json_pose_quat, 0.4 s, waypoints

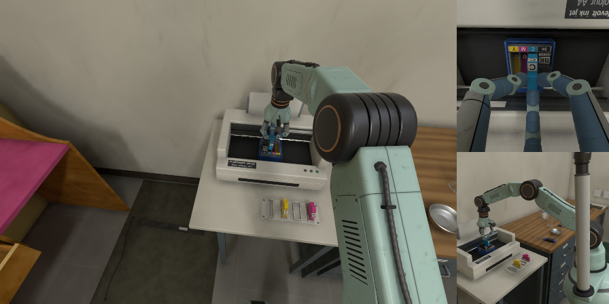R 613 123 172, -1 0 -100, 48 87 -1, 13, tips 0 -16 146, 12 7 146, -12 7 146. Base. Camera 50 220 751, 62 8 -78, 13 -99 0
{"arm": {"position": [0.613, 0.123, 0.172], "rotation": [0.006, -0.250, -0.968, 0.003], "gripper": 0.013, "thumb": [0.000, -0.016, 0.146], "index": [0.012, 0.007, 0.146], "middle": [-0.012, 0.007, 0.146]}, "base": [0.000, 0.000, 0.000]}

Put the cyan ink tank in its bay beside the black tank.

{"arm": {"position": [0.613, 0.123, 0.169], "rotation": [0.003, -0.251, -0.968, 0.002], "gripper": 0.000, "thumb": [0.000, -0.008, 0.142], "index": [0.002, 0.000, 0.140], "middle": [-0.003, 0.002, 0.141]}}
